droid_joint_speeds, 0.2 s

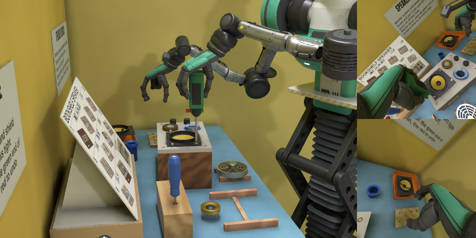R joints -5 24 28 121 4 -94 37, 366 -502 195, 1 0 -100, 56 -83 0, 60, tips 15 9 124, 24 84 125, 6 84 125, -10 40 66, -21 39 60. L joints 80 11 -81 100 53 -72 51, 421 -155 291, -2 -3 -100, -78 62 0, 36, tips 15 -21 124, 21 -72 126, 4 -71 125, -12 -68 122, -28 -66 109. Torso joints 372. Base. Camera 1107 858 593, -50 -81 -30, -85 53 -2

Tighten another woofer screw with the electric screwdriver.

[-0.01, -0.01, 0.01, 0.02, 0.00, 0.00, 0.00, 0.37, 0.000, 0.000, 0.000, 0.000, 0.000, 0.000, 0.000, 0.000, 0.000, 0.000, 0.000, 0.000, 0.000, 0.000, 0.000, 0.00, -0.13, -0.02, 0.05, -0.30, -0.39, 0.75, 0.78, -0.008, 0.001, 0.003, 0.006, -0.006, 0.003, 0.000, 0.000, 0.000, 0.000, 0.000, 0.000, 0.000, 0.000, 0.000, 0.000, 0.000, 0.000, 0.00]
